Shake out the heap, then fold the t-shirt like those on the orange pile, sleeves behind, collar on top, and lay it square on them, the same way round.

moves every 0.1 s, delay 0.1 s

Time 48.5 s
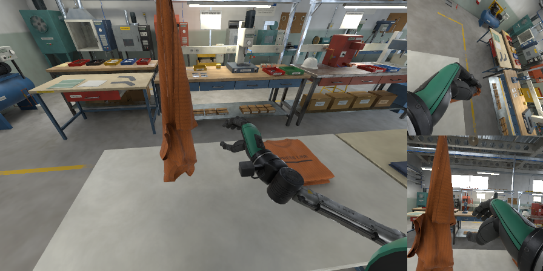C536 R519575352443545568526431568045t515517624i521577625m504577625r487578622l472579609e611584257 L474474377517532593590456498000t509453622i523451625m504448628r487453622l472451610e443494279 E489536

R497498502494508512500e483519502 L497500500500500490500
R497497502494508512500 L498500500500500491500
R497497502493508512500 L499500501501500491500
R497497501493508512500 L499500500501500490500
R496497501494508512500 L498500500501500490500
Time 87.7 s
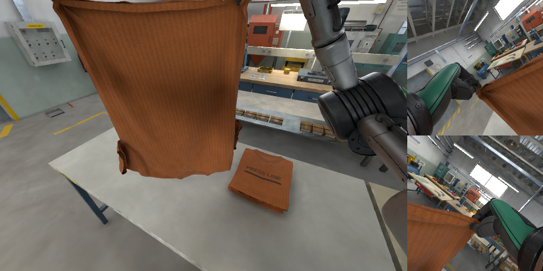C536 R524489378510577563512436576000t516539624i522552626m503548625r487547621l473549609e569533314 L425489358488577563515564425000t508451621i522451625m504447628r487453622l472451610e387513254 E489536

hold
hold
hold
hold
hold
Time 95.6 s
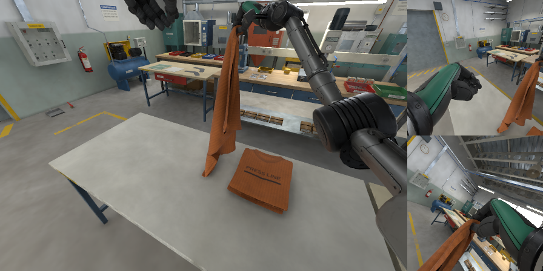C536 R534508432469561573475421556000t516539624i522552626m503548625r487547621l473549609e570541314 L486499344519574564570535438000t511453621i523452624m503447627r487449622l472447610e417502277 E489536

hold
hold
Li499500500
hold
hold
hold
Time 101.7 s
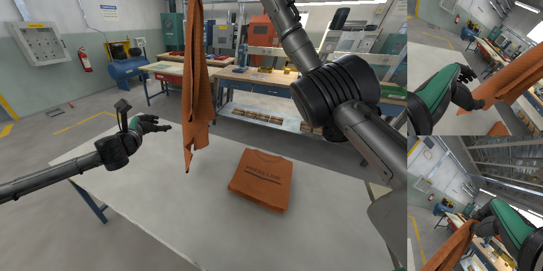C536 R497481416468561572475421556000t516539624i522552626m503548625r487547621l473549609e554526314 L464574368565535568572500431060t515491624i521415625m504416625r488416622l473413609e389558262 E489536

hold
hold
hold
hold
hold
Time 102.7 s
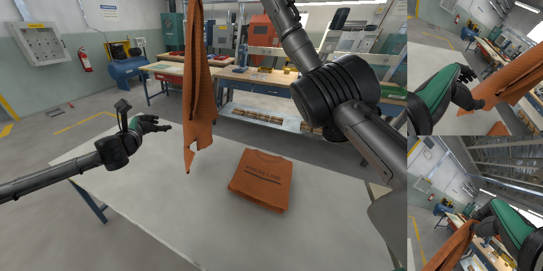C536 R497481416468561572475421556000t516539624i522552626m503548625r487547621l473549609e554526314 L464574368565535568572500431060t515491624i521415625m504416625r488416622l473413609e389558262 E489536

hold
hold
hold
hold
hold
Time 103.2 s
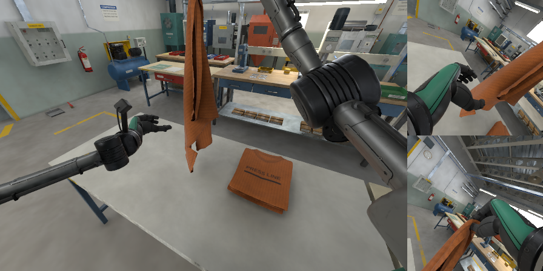C536 R497481416468561572475421556000t516539624i522552626m503548625r487547621l473549609e554526314 L464574368565535568572500431060t515491624i521415625m504416625r488416622l473413609e389558262 E489536

hold
hold
hold
hold
hold
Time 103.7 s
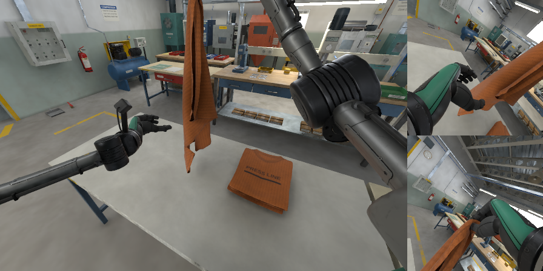C536 R497481416468561572475421556000t516539624i522552626m503548625r487547621l473549609e554526314 L464574368565535568572500431060t515491624i521415625m504416625r488416622l473413609e389558262 E489536

hold
hold
hold
hold
hold
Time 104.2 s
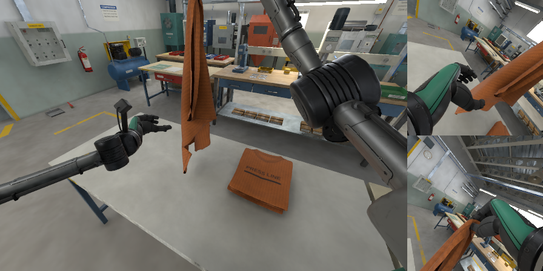C536 R497481416468561572475421556000t516539624i522552626m503548625r487547621l473549609e554526314 L464574368565535568572500431060t515491624i521415625m504416625r488416622l473413609e389558262 E489536

hold
hold
hold
hold
hold
hold
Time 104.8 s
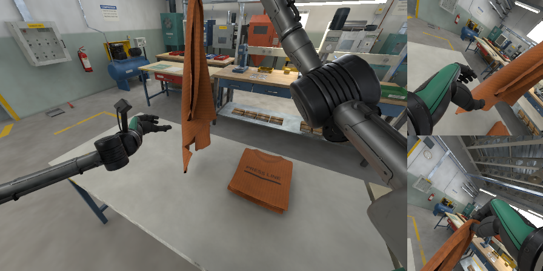C536 R497481416468561572475421556000t516539624i522552626m503548625r487547621l473549609e554526314 L464574368565535568572500431060t515491624i521415625m504416625r488416622l473413609e389558262 E489536

hold
hold
hold
hold
hold
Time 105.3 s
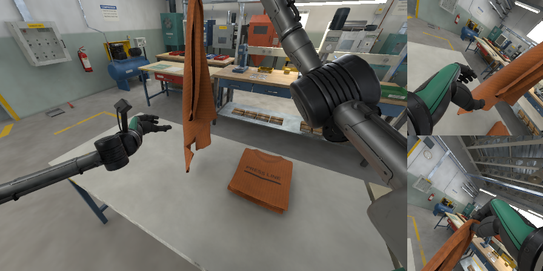C536 R497481416468561572475421556000t516539624i522552626m503548625r487547621l473549609e554526314 L464574368565535568572500431060t515491624i521415625m504416625r488416622l473413609e389558262 E489536

L506500502501499499500t500497500i500503500m500503500r500503500l500502500e506509503
L512500505t500494500i500505500m500505500r500505500l500505500e511515507
L517500508502498498500e515516511
L520500511503498498500t500495500i500505500m500504500r500504500l500504500e519518513
R500499500 L521500512503498498500t501490500i500505500e522520513
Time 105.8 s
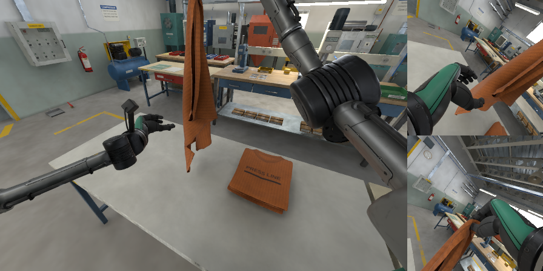C536 R497481416469561572475421556000t516539624i522552626m503548625r487547621l473549609e554526314 L470574371564532570574500432050t515486624i521420625m504421625r488420622l473418609e395565266 E489536

L521500512502498498500t500499500i500502500e523517513
L520500513502498497500t501493500i500504500m500503500e525517513
L519499514503497497500t500503500i500499500m500501500e526517511
L518501515e525513512
L518501516m500499500
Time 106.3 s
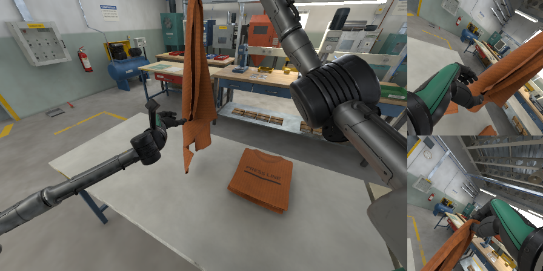C536 R497482416468561572475421556000t516539624i522552626m503548625r487547621l473549609e554526314 L480574378563526573576500435041t515481624i521424625m504424625r488422622l473420609e408574272 E489536

L518502517
L517502517
L516503517
L514505517e524507507
L511505514
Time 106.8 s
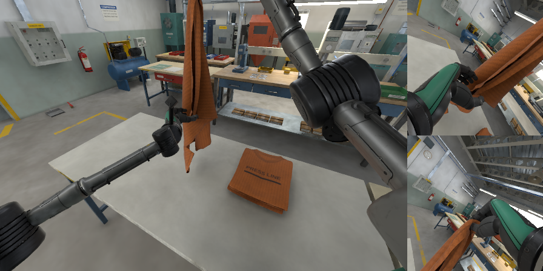C536 R497481416468561572475421556000t516539624i522552626m503548625r487547621l473549609e554526314 L489575387563526574576500435045t515483624i521423625m504423625r488422622l473420609e420575278 E489536

L508504510
hold
L501500501
hold
hold
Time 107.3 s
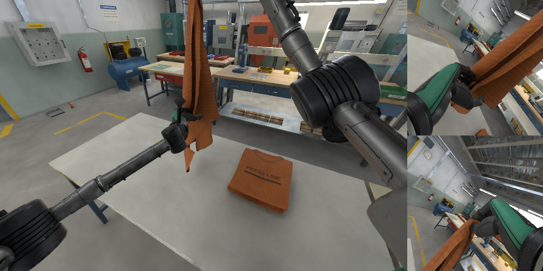C536 R497482416468561572475421556000t516539624i522552626m503548625r487547621l473549609e554526314 L492577391563526574576500435045t515483624i521423625m504423625r488422622l473420609e424576279 E489536

hold
hold
hold
hold
hold
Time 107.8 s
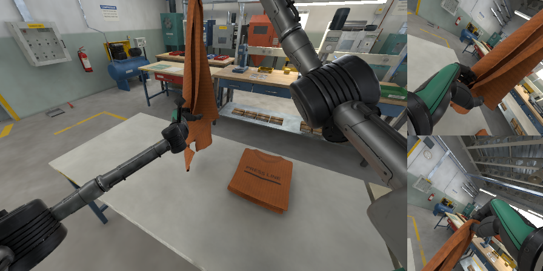C536 R497482416468561572475421556000t516539624i522552626m503548625r487547621l473549609e554526314 L492577391562526574576500435045t515483624i521423625m504423625r488422622l473420609e424576279 E489536

hold
hold
hold
hold
hold
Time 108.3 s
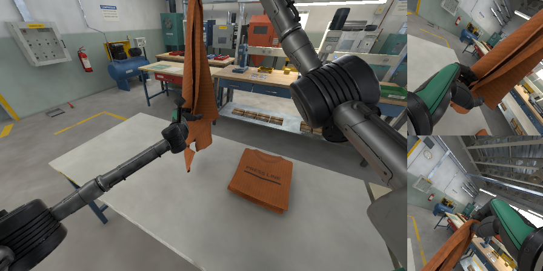C536 R497482416468561572475421556000t516539624i522552626m503548625r487547621l473549609e554526314 L492577391562526574576500435045t515483624i521423625m504423625r488422622l473420609e424576279 E489536

hold
hold
hold
hold
hold
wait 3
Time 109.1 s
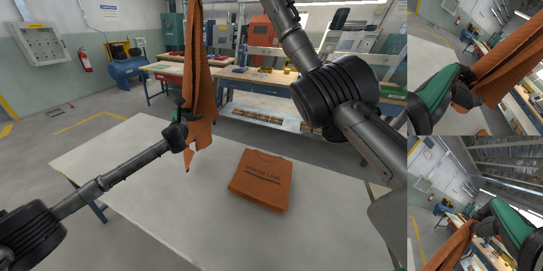C536 R497482416468561572475421556000t516539624i522552626m503548625r487547621l473549609e554526314 L492577391562526574576500435045t515483624i521423625m504423625r488422622l473420609e424576279 E489536

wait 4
Li500501500r500501499
L501499501t500495500i500505500m500505500r500506499l500504500
L501499502
L501498502i500505500m500505500l500504500
L501498502500500499500t500496500i500505500m500505500r500504500l500504500
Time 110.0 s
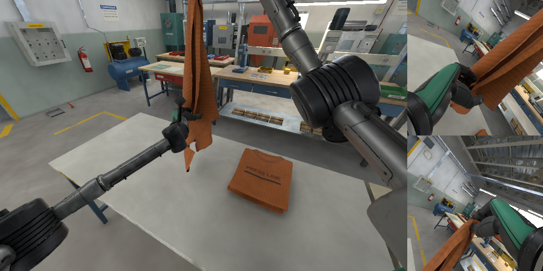C536 R497482416468561572475421556000t516539624i522552626m503548625r487547621l473549609e554526314 L492577392563526574576500435036t515479624i521427625m504428625r488427621l473424609e424576280 E489536

L502498502i500505500m500505500r500504500l500504500
L502499502t500496500i500505500m500505500r500504500l500504500
Lt500496500i500505500m500505500r500504500l500505500
Lt500496500i500505500m500505500r500504500l500505500
Lt500496500i500505500m500505500r500504500l500505500
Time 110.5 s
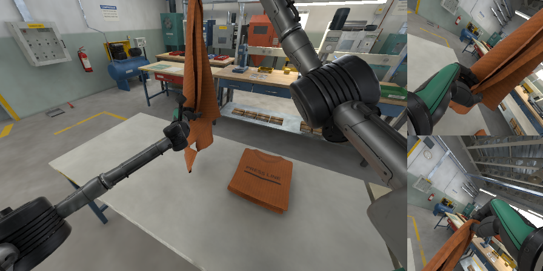C536 R497482416468561572475421556000t516539624i522552626m503548625r487547621l473549609e554526314 L493577393563525574576500435023t515474624i521435625m504435625r488433621l473430609e425575280 E489536

Lt500496500i500505500m500505500r500504500l500505500
Lt500496500i500505500m500505500r500504500l500505500
Lt500496500i500506500m500505500r500504500l500505500
Lt499496500i500506500m500505500r500504500l500505500
Lt499496500i500506500m500505500r500504500l500505500
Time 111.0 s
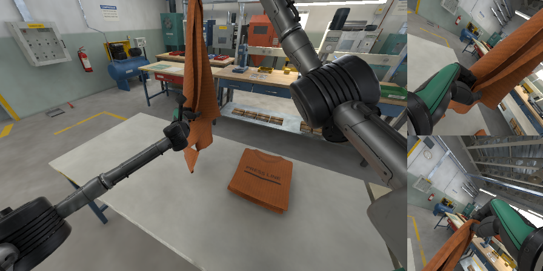C536 R497482416468561572475421556000t516539624i522552626m503548625r487547621l473549609e554526314 L493577393563525574576500435010t515468624i521443626m504443625r488440621l472438609e425575280 E489536

Lt500495500i500506500m500505500r500504500l500505500
Lt500495500i500506499m500505500r500504500l500505500
Lt500495500i500507498m500505500r500504500l500506500
Lt500494500i500506498m500505500r500504500l500506500
Lt500493500m500505500r500504500l500506500
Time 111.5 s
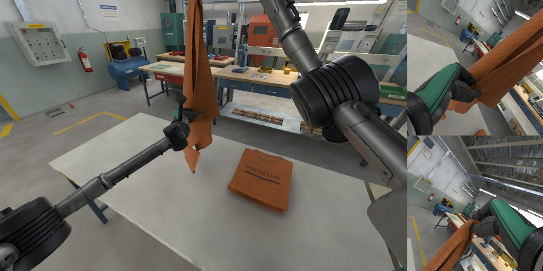C536 R497482416468561572475421556000t516539624i522552626m503548625r487547621l473549609e554526314 L493577393563525574576500435000t515464625i521450625m504450626r488446621l472447610e425575280 E489536

Lt500492499r500504500l500505500
Lt501487496i499505498m501504498r500506500
Lt504470487i498515494m501509495
Lt506456475i497523488m502513492
Lt507453471i497527486m502515491
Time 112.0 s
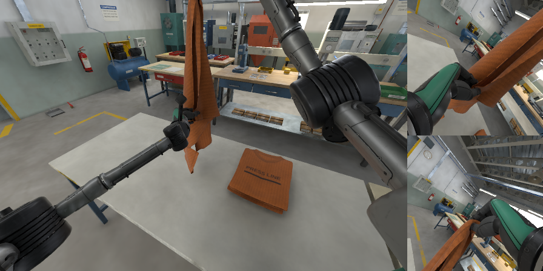C536 R497482416468561572475421556000t516539624i522552626m503548625r487547621l473549609e554526314 L493577393563525574576500435000t514460625i520449626m503452626r488452621l472451610e425575280 E489536

hold
Lm503514492
hold
hold
hold
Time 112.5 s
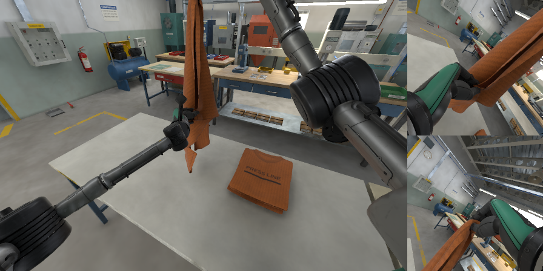C536 R497482416468561572475421556000t516539624i522552626m503548625r487547621l473549609e554526314 L493577393563525574576500435000t514458624i522450626m503452626r488453621l472451610e425575280 E489536

hold
hold
hold
hold
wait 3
R502499500 L497497494499499502500
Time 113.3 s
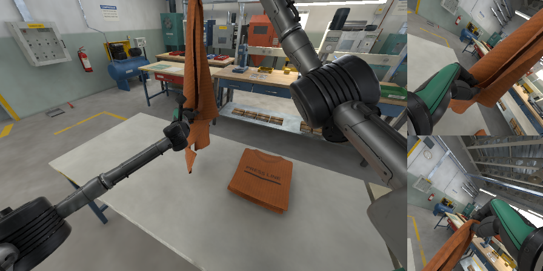C536 R497482416468561572475421556000t516539624i522552626m503548625r487547621l473549609e554526314 L493577393563525574576500435000t514458624i522450626m503452626r488453621l472451610e425575280 E489536

R504500501 L495493488498499505500
R505501502 L493489483497499507500
R506501502 L492487480496499508500
R507501503 L492485479496499508500
R508502503500501500500 L492484479496498508500e486489500
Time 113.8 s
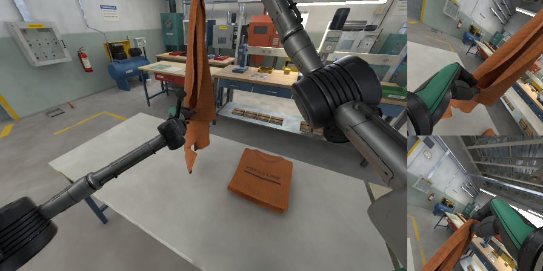C536 R499482417468561572475421556000t516539624i522552626m503548625r487547621l473549609e555527314 L489572384558537573577505437000t514458624i522449626m503452626r488453621l472451610e419573279 E489536

R509503504 L492482480496498508500e487487501
R509503504 L493482481496499508500e489488501
R510502505 L494480482496499507500e491488501
R510502505 L493480482496499507500e492487502
R509503504 L494478483496499508500
